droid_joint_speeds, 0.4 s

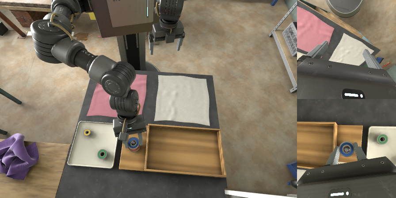R joints 106 7 -110 68 -66 -3 -27, 719 -102 81, 47 -1 -88, -2 -100 0, 45. L joints 131 19 -95 127 -71 35 -158, 373 105 192, 0 0 -100, 0 100 0, 110. Torso joints 583. Camera 859 -79 718, -44 11 -89, 21 98 1

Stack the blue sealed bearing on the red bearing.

[-0.08, 0.00, -0.02, 0.00, 0.06, -0.06, 0.00, 0.68, 0.00, 0.00, 0.00, -0.01, 0.00, 0.00, -0.01, 0.00, 0.000]
